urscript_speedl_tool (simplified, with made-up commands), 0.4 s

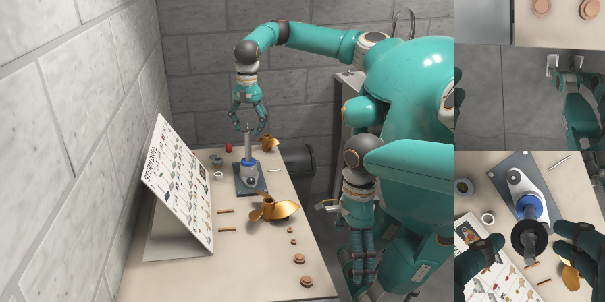R 42 461 1003, -1 100 -1, 92 0 -40, 48, tips 0 -33 146, 12 32 147, -12 32 147. L 231 546 547, 0 100 0, -5 0 100, 126, tips 0 75 145, 12 -74 147, -12 -74 147. Base. Camera 1453, -3 47 88, 100 5 0

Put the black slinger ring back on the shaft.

right: speedl(in_tool([-0.003, 0.000, -0.056, 0.01, 0.02, -0.48]), a=5)
right: rq_move(158)
right: set_thumb([0.000, 0.000, 0.000])
right: set_index([0.000, 0.000, 0.000])
right: set_middle([0.000, 0.000, 0.000])
left: speedl(in_tool([0.000, 0.000, 0.000, 0.00, 0.00, 0.00]), a=5)
left: rq_move(0)
left: set_thumb([0.000, 0.000, 0.000])
left: set_index([0.000, 0.000, 0.000])
left: set_middle([0.000, 0.000, 0.000])
set_base([0.000, 0.000, 0.000])
